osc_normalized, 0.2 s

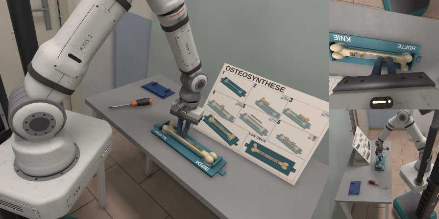R 389 314 54, 0 0 -100, -96 27 0, 14. Base. Camera 433 -363 596, -15 82 -56, 96 26 12

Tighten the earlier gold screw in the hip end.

[-0.012, 0.008, 0.021, 0.000, 0.000, 0.558, 0.74, 0.000, 0.000, 0.000]
